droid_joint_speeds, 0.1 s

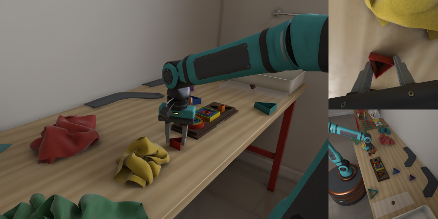R joints 35 -19 131 0 68 49, 368 -214 26, 0 0 -100, 100 10 0, 42. Camera 161 527 462, 29 -87 -39, -94 -33 3

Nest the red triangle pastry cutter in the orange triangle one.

[0.01, -0.03, -0.05, 0.00, 0.08, -0.01, 0.64]
